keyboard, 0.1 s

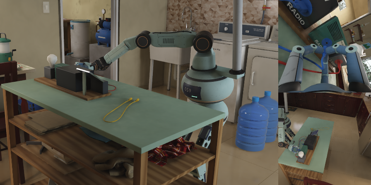R -411 513 2138, -70 13 -70, -66 -50 56, 7, tips 0 -11 133, 10 6 130, -10 8 133. Base. Camera 565, 1 28 96, 100 -3 0

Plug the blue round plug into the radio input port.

> a2 s3 x7
